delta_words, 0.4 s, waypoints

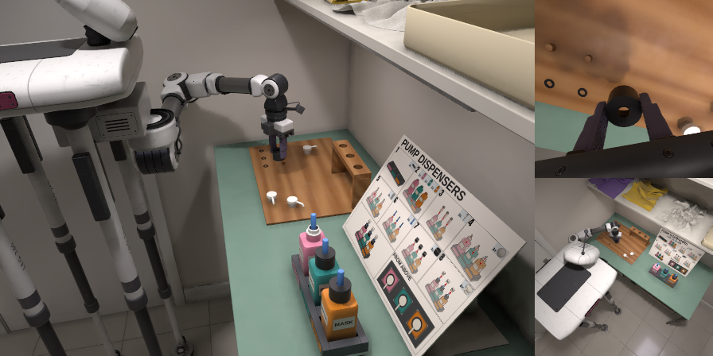R -2 608 1173, 0 100 1, 62 0 -79, 40. Base. Camera 703, -3 52 86, 100 6 0

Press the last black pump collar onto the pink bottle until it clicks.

R right 19 up 43 near 151 tipaway 0 close 11 B500500500
